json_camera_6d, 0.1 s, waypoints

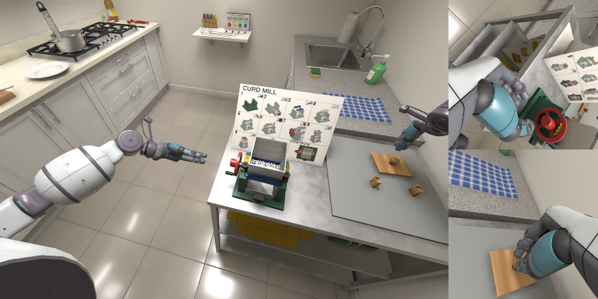R 692 -17 709, 0 66 75, 76 -49 43, 0, tips 21 48 154, 34 68 155, 9 67 155. L -96 29 710, 96 21 -17, -13 -21 -97, 38, tips 21 -29 153, 34 -87 155, 9 -87 155. Base. Camera 1545, 0 -66 -75
{"right": {"position": [0.692, -0.017, 0.709], "rotation": [-0.656, -0.563, 0.503, 0.755, -0.492, 0.433], "gripper": 0.000, "thumb": [0.021, 0.048, 0.154], "index": [0.034, 0.068, 0.155], "middle": [0.009, 0.067, 0.155]}, "left": {"position": [-0.096, 0.029, 0.710], "rotation": [0.237, -0.955, 0.176, -0.130, -0.211, -0.969], "gripper": 0.038, "thumb": [0.021, -0.029, 0.153], "index": [0.034, -0.087, 0.155], "middle": [0.009, -0.087, 0.155]}, "base": [0.000, 0.000, 0.000]}

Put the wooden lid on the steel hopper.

{"right": {"position": [0.707, -0.007, 0.720], "rotation": [-0.652, -0.567, 0.504, 0.758, -0.490, 0.430], "gripper": 0.032, "thumb": [0.021, 0.031, 0.153], "index": [0.034, 0.085, 0.155], "middle": [0.009, 0.086, 0.155]}, "left": {"position": [-0.096, 0.030, 0.710], "rotation": [0.249, -0.953, 0.174, -0.138, -0.213, -0.967], "gripper": 0.039, "thumb": [0.021, -0.028, 0.153], "index": [0.033, -0.087, 0.155], "middle": [0.008, -0.087, 0.154]}, "base": [0.000, 0.000, 0.001]}
